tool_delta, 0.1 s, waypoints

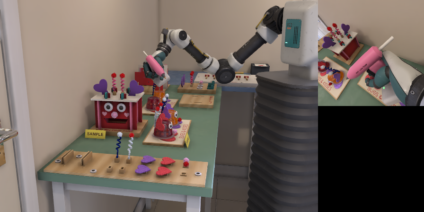R -19 282 1471, 18 78 -60, -98 21 -2, 2, tips 11 17 123, 19 33 102, 5 36 103, -9 24 74, -18 26 85. Base. Camera 434, 0 27 96, 100 0 0

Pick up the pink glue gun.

R471573478499438519499t500501500i500500500m500500500r500501495l503499498 B500500500
